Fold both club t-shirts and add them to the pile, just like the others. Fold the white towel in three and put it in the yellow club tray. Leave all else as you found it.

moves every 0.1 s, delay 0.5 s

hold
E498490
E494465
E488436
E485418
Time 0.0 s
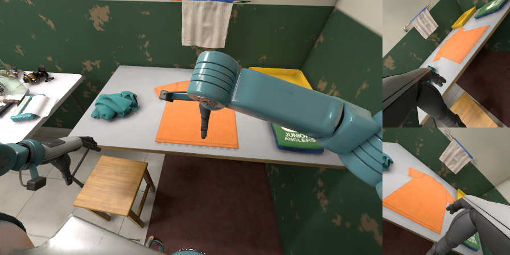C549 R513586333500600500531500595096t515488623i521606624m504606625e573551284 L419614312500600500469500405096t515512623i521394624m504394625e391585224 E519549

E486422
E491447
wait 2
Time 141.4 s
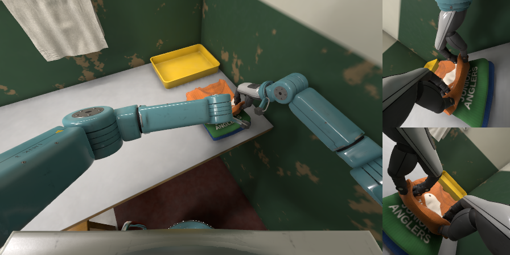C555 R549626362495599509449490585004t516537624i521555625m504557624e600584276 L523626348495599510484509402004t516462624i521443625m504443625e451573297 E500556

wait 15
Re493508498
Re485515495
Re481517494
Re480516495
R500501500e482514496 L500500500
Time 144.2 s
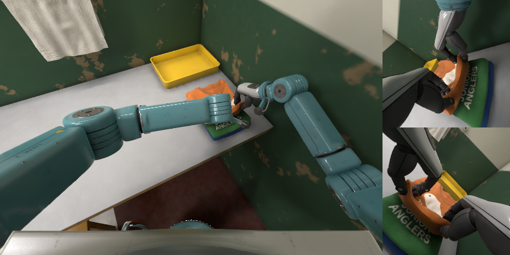C555 R549626362495599509449490585004t516537624i521555625m504557624e591593272 L523626348495600509484508402004t516462624i521443625m504443625e451573297 E500556

R502507494498501499500 L502507493498500499500
R502507494498501499500 L502507494
R502507494 L502507495
R502507495499501500500 L502507495
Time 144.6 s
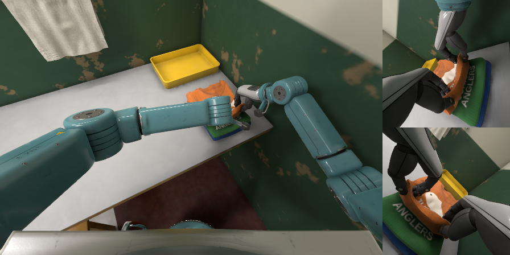C555 R549627360496600508449492586004t516537624i521555625m504557624e591593272 L523627346496600508484507402004t516462624i521443625m504443625e451574296 E500556

R501506496 L502506496
R501504498 L501504497499500500500
hold
hold
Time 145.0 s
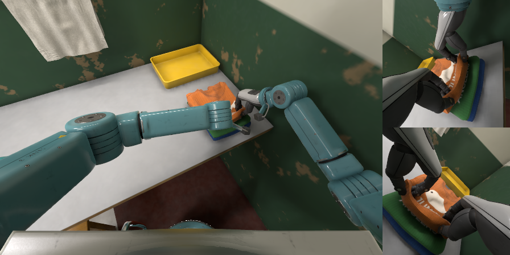C555 R550630357498600505450495587004t516537624i521555625m504556624e592594270 L524630343497600506484505401004t516462624i521443625m504444625e451576295 E500556

hold
hold
hold
R500500500500500500500 L500500500500500500500
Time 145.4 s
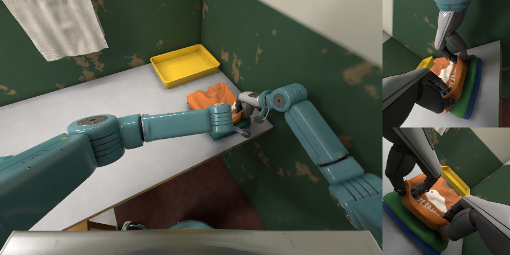C555 R551632356498600505451494587004t516537624i521555625m504556624e592595268 L525632342498600505484505401004t516462624i521443625m504444624e452577295 E500556

hold
hold
hold
R500500500 L500500500500500500500
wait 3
R500501500i499482492 Lt502475490i499517493
R500503500t501515494i500491496m500499499 L500502499t501486494i500509496m501501498
R500504499t500497499i500507499m500509500 L500504499499501500500t499504499i500494499m500491500
Rt499485501i500515500m500513501 Lt499516500i500485500m500487500
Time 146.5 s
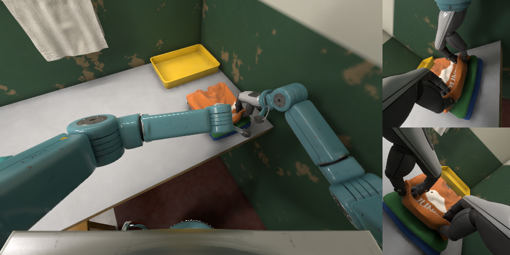C555 R550631356497600505451494587004t516537624i521555625m504556624e592595268 L525631342498600506484506401004t516462624i521443625m504444624e451577295 E500556

Rt499483501i499517500m500515501 L500502499t499518501i500484500m500485501
Rt499484500i500516500m500513501 Lt499517501i500485501m500487502
R500501501t500494500i500511500m500510501 Lt499507500i500490500m500490501
Rt500499500i500507500m500507500 Lt500501500i500494500m500493501
Rm500504500 Lt500498500
R500500500i500501500m500501500 Li500499501
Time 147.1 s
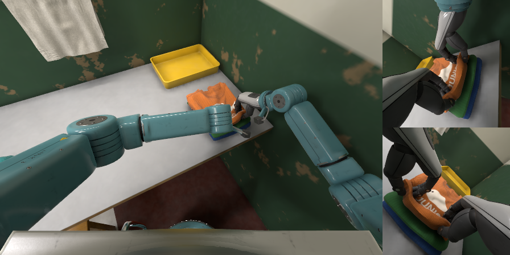C555 R550632356498600505451494587014t516533624i521561625m504563624e592595268 L525632342498600505484505401013t516466623i521438624m504437624e451577295 E500556

R500499500t500501500i500499501 L500500500i500500501
R501499499i500498501m500498501 L500499499i500502501m500498501
R501499499i500497501 L500499499i500502500m500499501
R501499498i500497500m500497500 L500499499i500503500m500500501
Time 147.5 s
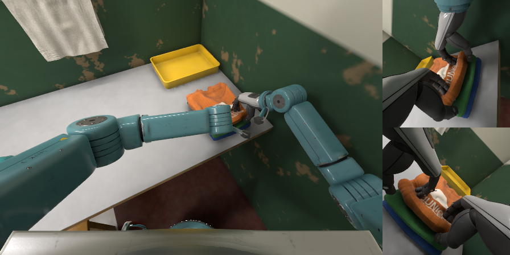C555 R551632356498600505451494587042t515520624i521577625m504576625e592595268 L525632342498600505484505401041t515481624i521424625m504425625e451577295 E500556

R501498498i500497500m500496500 L501498498i500503500m500501501
R501497498 L501498497i500503500m500501501
R501497497m500498500 L501497497m500502500
R502497497 L500497497m500502500
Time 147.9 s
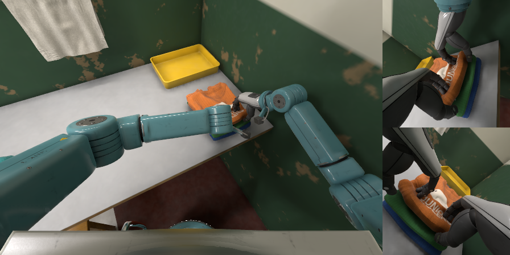C555 R551632356498600505451494587041t515521625i521577626m504577625e592595268 L525632342498600505484505401040t515479624i521423626m504424625e451577294 E500556

R502497497 L501497496m500502499
R502498497 L501498497m500502499
R502499497499501499500 L502499497499499500500
R503500495 L503499495499498500500
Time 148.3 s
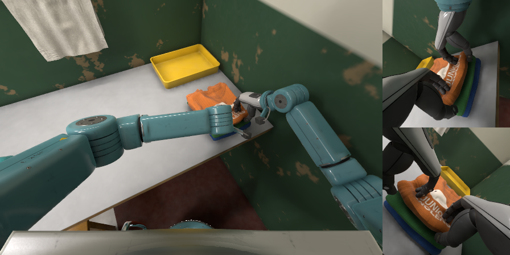C555 R551631355497600505451494587038t515521624i521573626m504573626e593595267 L525631341498600505484505401039t515479624i521426626m504424626e451577294 E500556

R503500492499502500500 L504500492499498499500
R505500489499502500500 L505500489499497499500
R507500486499503500500 L506499486499496499500
R508500482499503500500 L508499482499497499500
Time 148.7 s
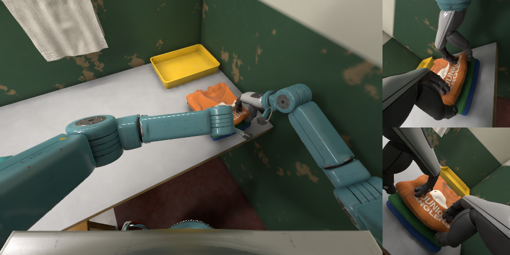C555 R552630354498600505451494587037t515521625i521573626m504573626e594595266 L525630339498600505484505401037t515479624i521427626m504427626e451577294 E500556

R509500479 L509500479499498500500
R510501478499500499500 L510502477
R508501479 L508501479e507502497
R504498484500500500500 L501498487
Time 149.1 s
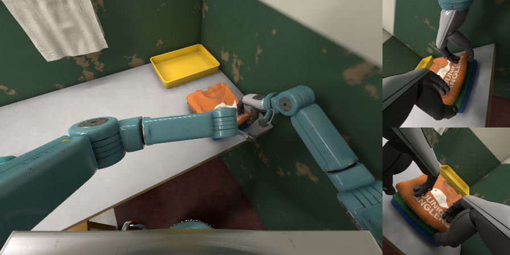C555 R553630350498600504453496588037t515521625i521573626m504573626e596595264 L527630336498600504487503401037t515479624i521427626m504427625e452578294 E500556

R499494488 L494494494
R494489490 L486489496
R491485491 L480485495501500500500
R488482492500500501500 L476483494501500501500
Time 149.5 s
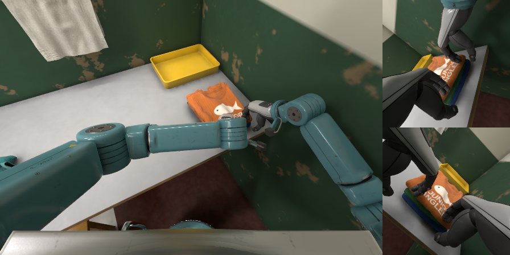C555 R557630342499600503455497589037t515521625i521573626m504573626e601595256 L531630327499600502491502400037t515479624i521427626m504427625e455580291 E500556

R485482492501500501500 L474483493
R484484493 L473484493
R484488494 L473487493e475496503
R485492495500500500500 L474491494e476496502
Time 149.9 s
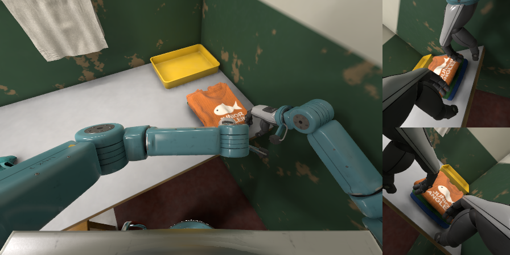C555 R557627336499600503455497589037t515521625i521573626m504573626e603595252 L529627323499600503490502400037t515479624i521427626m504427625e453580292 E500556

R486496496 L478496495500500501500
R492499498 L488498497
hold
L500500500
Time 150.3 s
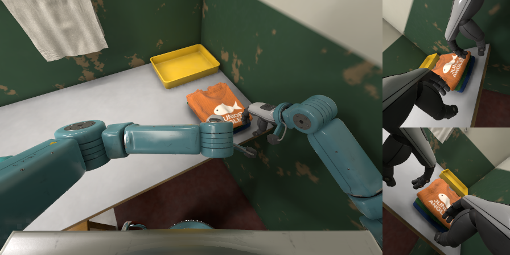C555 R551620332498600504456496589037t515521625i521573626m504573626e602596253 L518620320499600504490504401037t515479624i521427626m504427625e442580293 E500556

R500500500
R498499500 L498500500
R493498498501500501500 L490498499501499500500
R488497496 L482496497502498500500
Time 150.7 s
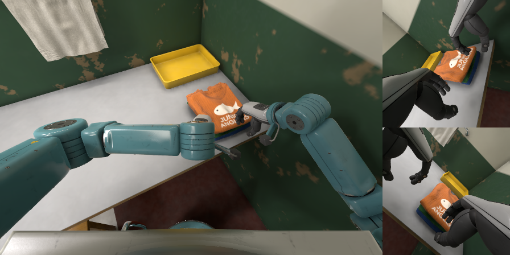C555 R546618331498600504456496589037t515521625i521573626m504573626e600597255 L509617318498600504490504401037t515479624i521427626m504427625e434579294 E500556

R484497496 L478496495
R484498496501500500500 L476498496
R484499496 L476498497
R483499496 L477498497e478495498
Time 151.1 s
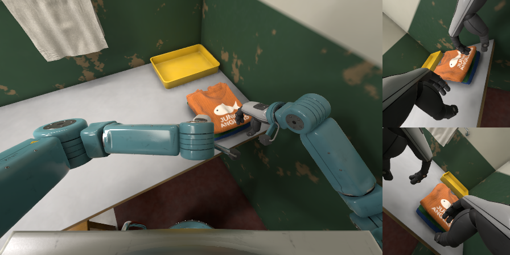C555 R546617331498600504456496589037t515521625i521573626m504573626e599597255 L509617318498600504490504401037t515479624i521427626m504427625e434579294 E500556

R483499496 L477498497500499501500e478494497
R483499496 L476498498e478495495
R483498495 L476498498
R482499495 L475498499501500500500
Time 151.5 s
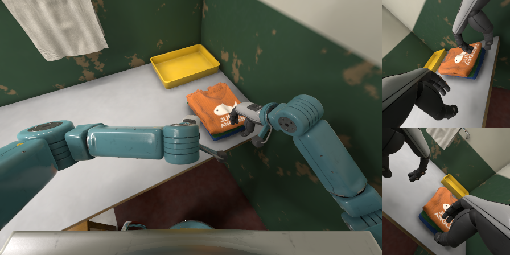C555 R540616329497600505456494589037t515521625i521573626m504573626e596599255 L500616317498600506492505400037t515479624i521427626m504427625e426579292 E500556

R482499496501500501500 L475498499
R481499496 L475498499
R481499495 L475498500500499501500
R481499495 L475499501
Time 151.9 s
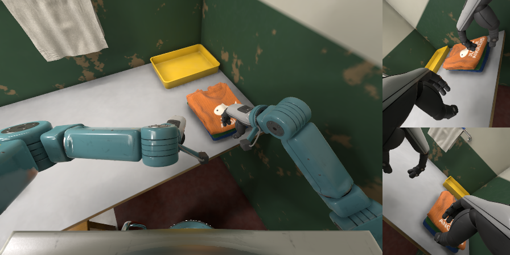C555 R533616327497600506456494589037t515521625i521573626m504573626e591601257 L489615315497600506493506400037t515479624i521427626m504427625e416577290 E500556

R480499495 L475499501e475488488
R480499495 L474499500e474487487
R480500495501500500500 L474498501501499500500e475487486
R480500495 L474499502
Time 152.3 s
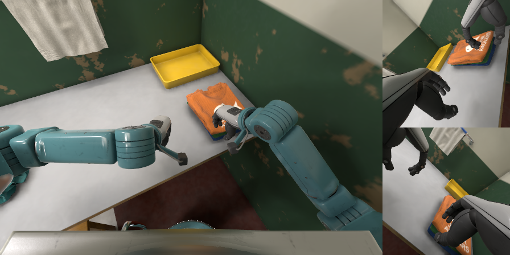C555 R525615325496600507456492589037t515521625i521573626m504573626e586602258 L479614315497600507493507400037t515479624i521427626m504427625e405575286 E500556

R479499495 L473499502
R478500495 L473499502
R478500495e488499506 L473499503
R478499495501500501500e494496511 L473499503
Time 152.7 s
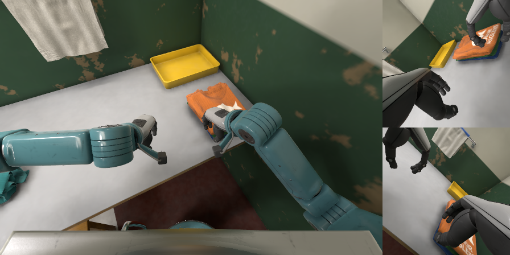C555 R516615323496600507456492589037t515521625i521573626m504573626e579604260 L468613315497600507494507400037t515479624i521427626m504427625e394571280 E500556

R478499495e495495514 L473499503501499501500
R478500494e492495513 L472500503
R477500494e487497509 L472500504
R476500494 L472499504
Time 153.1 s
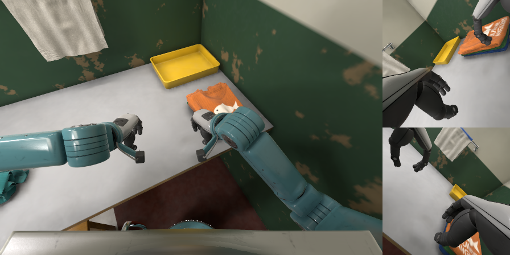C555 R507615321496600507456492589037t515521625i521573626m504573626e572605261 L456613316497600508494508400037t515479624i521427626m504427625e384565272 E500556

R477500495 L473499504
R479500495 L475500504501499500500
R482499496501500500500 L479500504
R485500496 L482500503
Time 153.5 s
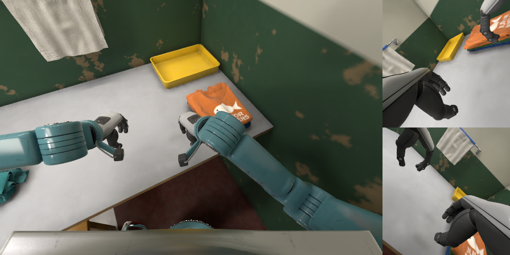C555 R497615319496600508456491589037t515521625i521573626m504573626e569603266 L444612317496600508495508400037t515479624i521427626m504427625e376558263 E500556

R488500497 L485500502
R490500498 L489500502
R493500499 L493500502
R496500499 L496500501
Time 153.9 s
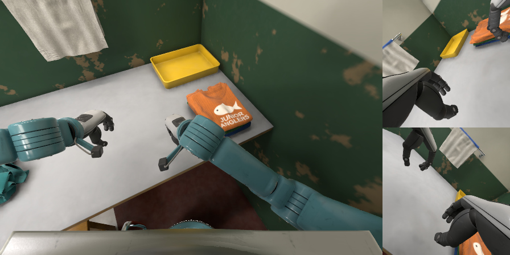C555 R488615316496600508456491589037t515521625i521573626m504573626e561603267 L433612319496600509496509400037t515479624i521427626m504427625e371552255 E500556

L498500500
hold
hold
hold
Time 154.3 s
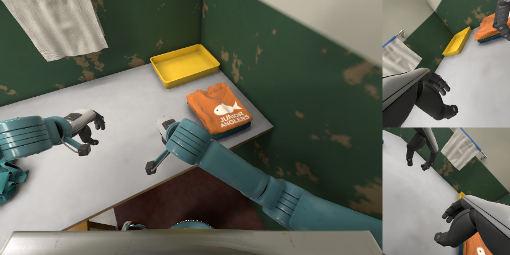C555 R482614315496599509456490589037t515521625i521573626m504573626e556603267 L426612320496599509496509400037t515479624i521427626m504427625e368548250 E500556

hold
hold
L501500500
hold
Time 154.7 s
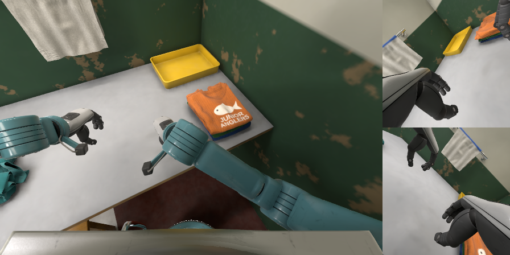C555 R481614315496599509456490589037t515521625i521573626m504573626e555603267 L425612320496599509496509400037t515479624i521427626m504427625e368548250 E500556

hold
L499500500
L496499499
L490498498t500501500m500499500
L481497497499500500500
L474496496499501499500i500499500
L470495496499501499500
L468494495498501499500t500501500i500498500m500499500
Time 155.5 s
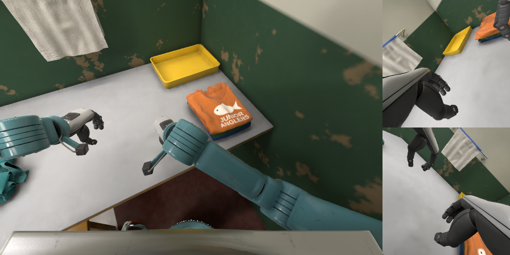C555 R481614315496599509456490589037t515521625i521573626m504573626e555603267 L425612320496599509496509400037t515479624i521427626m504427625e368548250 E500556

L468494495
L468494495499501500500t500502500m500498500
L468495495498501500500t500501500m500499500
L467495495498501499500t500502500i500499500m500499500
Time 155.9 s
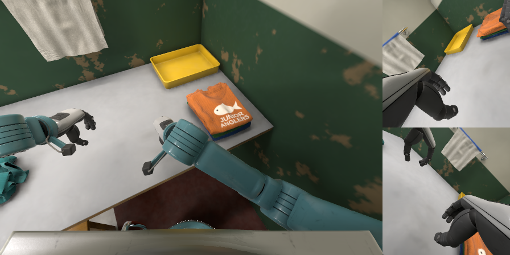C555 R481614315496599509456490589037t515521625i521573626m504573626e555603267 L418611319496600508496508400038t515480624i521427626m504427625e366543243 E500556

L468494495t500501500
L468494495499501499500t500501500i500499500m500499500
L468495495498501500500t500501500m500499500e501491486
L467495495498501500500i500499500m500498500
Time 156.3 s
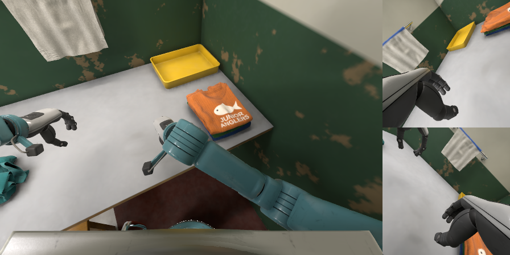C555 R481614315496599509456490589037t515521625i521573626m504573626e555603267 L404608317497600506494506400040t515481624i521425626m504426625e365535233 E500556

L468494495t500501500m500499500
L468495495498501499500t500502500i500498500m500499500
L469495495
L471495495
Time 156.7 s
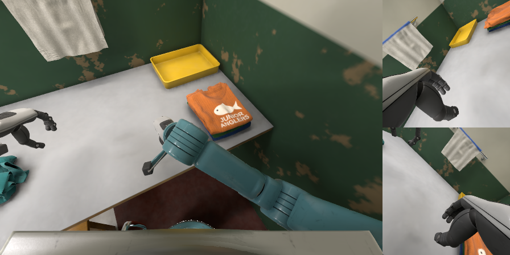C555 R481614315496599509456490589037t515521625i521573626m504573626e555603267 L390606314499600504493504400042t515482624i521424626m504425625e366528227 E500556

L478496496499501500500
L487497498
L494499499
hold
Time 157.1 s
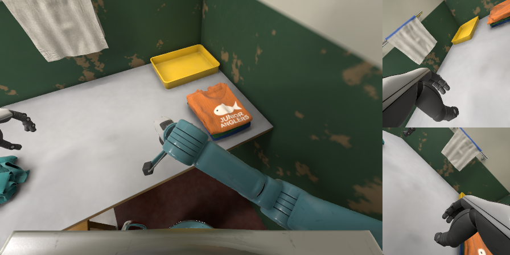C555 R481615315496599509456490589037t515521625i521573626m504573626e555603267 L376604312499600502492502400045t515483624i521423626m504423625e366526223 E500556

hold
hold
B501501504
B504505514
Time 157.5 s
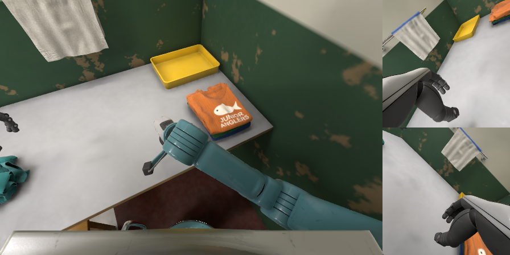C555 R481615315496599509456490589037t515521625i521573626m504573626e555603267 L367602311500600500490500400046t515484624i521422626m504423625e367525221 E500556

B508511529
B512516544
B515520556
B516523563
B517524567
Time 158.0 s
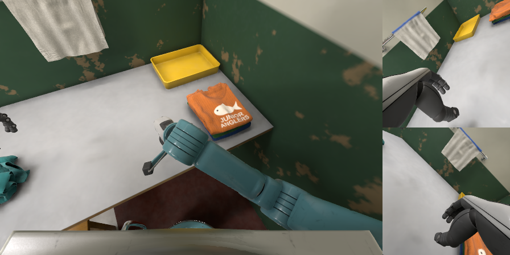C555 R481615315496599509456490589037t515521625i521573626m504573626e555603267 L366602310500600500490500400046t515484624i521422626m504423625e366525221 E500556

B518525568
B517524565
B515521558
B512517548
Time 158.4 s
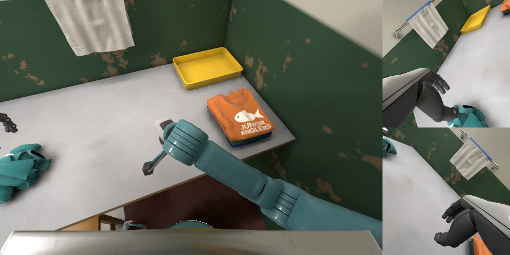C555 R481615315496599509456490589037t515521625i521573626m504573626e553603269 L366602310500600500490500400047t515484624i521422626m504423625e365525219 E500556

B509512535
B505506520
hold
hold
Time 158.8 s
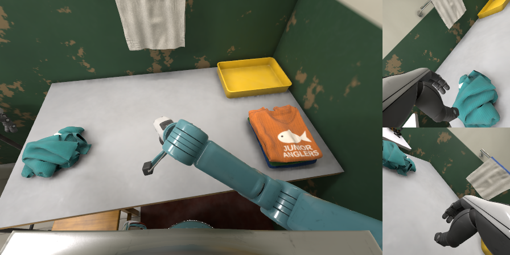C555 R481615315496600509456490589037t515521625i521573626m504573626e555603267 L367603310500600500490500400047t515484624i521422626m504423625e367525221 E500556

hold
hold
hold
hold
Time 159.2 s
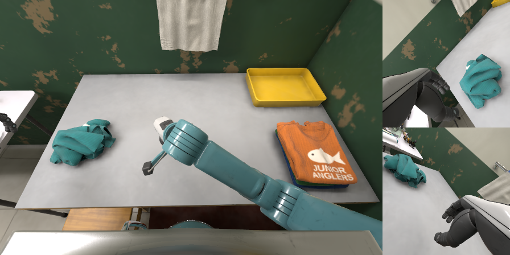C555 R481615315496600509456490589037t515521625i521573626m504573626e556603267 L367603310500600500490500400047t515484624i521422626m504423625e367525221 E500556

L505500502500501500500
L510500505500503500500t500499500i500501500
L518501510500505500500
L525501514500506500500
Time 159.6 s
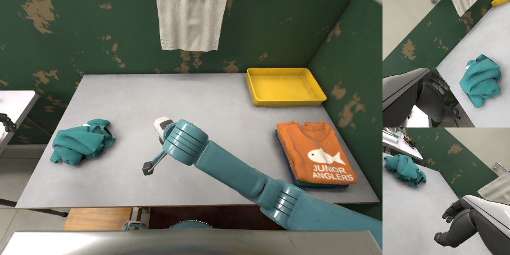C555 R481615315496599509456490589037t515521625i521573626m504573626e555603267 L367602310500600500490500400047t515484624i521422626m504423625e367525221 E500556

L529502516500507500500t500499500i500501500m500501500
L530503516500508500500t500498500i500502500m500502500
L530503516500508500500t501496500i500504500
L530504516500508500500t500498500i500502500m500502500
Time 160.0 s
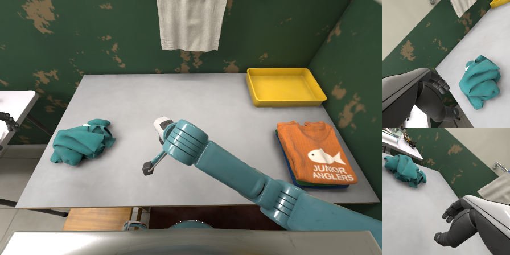C555 R481615315496599509456490589037t515521625i521573626m504573626e555603267 L369602311500600500488500401046t515484624i521422626m504423625e366525222 E500556

L529504516500508500500t500497500i500503500
L528505516500508500500t500501500i500500499
L528506516500508500500t500500501
L528507516500508499500t500500501i500499500m500501500
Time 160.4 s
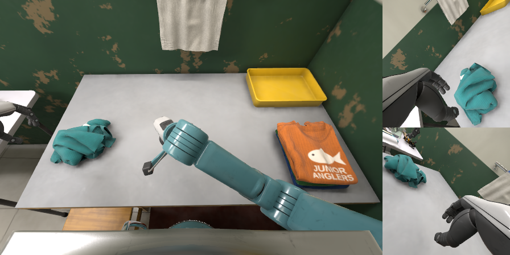C555 R481615315496599509456490589037t515521625i521573626m504573626e555603267 L380603318500600500478500402044t515483624i521424626m504424625e365529228 E500556

L527509515500508499500t500499500
L526512515500507500500i500499500
L525516514500507500500i500501500
L525518514500507500500
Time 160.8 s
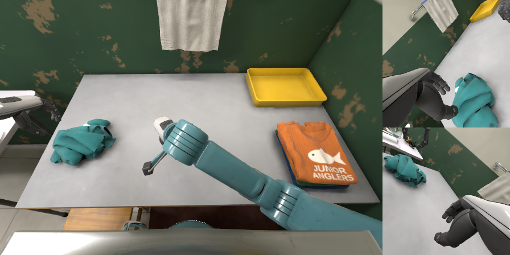C555 R481615315496599509456490589037t515521625i521573626m504573626e555603267 L393605325500600500467500406039t515480624i521427626m504425625e365536236 E500556

L524520513500507500500
L522519512501507500500
L516515509501505500500
L510510506500503500500
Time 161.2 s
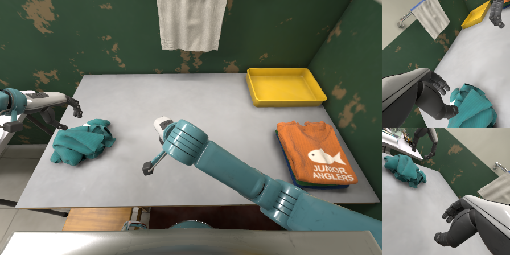C555 R481615315496599509456490589037t515521625i521573626m504573626e555603267 L404609331500600500456500410039t515480625i521426625m504426625e367544246 E500556

L505505503
hold
hold
L501503500t500499500
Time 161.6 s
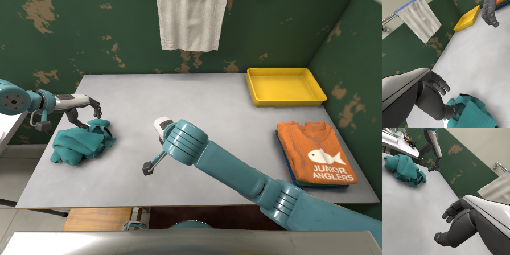C555 R481615315496599509456490589037t515521625i521573626m504573626e555603267 L415617337500600500447500415038t515480624i521427625m504426625e370552255 E500556

L501507500
L501510499i500501500m500501500
L500511499i501500500m500501500e501501502
L500513499t500496500i500503500m500501500
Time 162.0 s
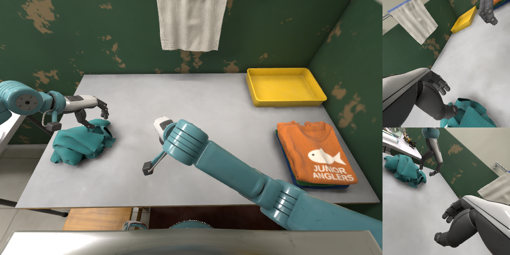C555 R481615315496599509456490589037t515521625i521573626m504573626e555603267 L417620339500600500444500417038t515480624i521427625m504426625e372554257 E500556

L501513500501500500500t500499500i500501500
L501513500t500496500i500503500m500502500
L501512499t500501500i500499500m500501500
L501511499i500499500
